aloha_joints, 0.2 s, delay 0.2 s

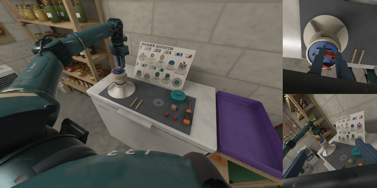R joints 132 98 -120 128 -26 33 -39, 402 -224 1223, 50 86 -7, 80 -49 -35, 110. L joints 96 52 -87 63 -90 98 5, 549 425 1054, 0 -1 -100, -10 -99 1, 25. Torso joints 421. Camera 102 39 1353, 63 34 -70, 47 -88 0
[1.675, 0.911, -1.521, 1.097, -1.567, 1.719, 0.087, 0.23, 2.301, 1.713, -2.092, 2.229, -0.445, 0.568, -0.674, 1.00, 0.421]

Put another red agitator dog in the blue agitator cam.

[1.672, 0.894, -1.523, 0.996, -1.581, 1.713, 0.099, 0.15, 2.300, 1.713, -2.093, 2.229, -0.445, 0.568, -0.675, 1.00, 0.421]
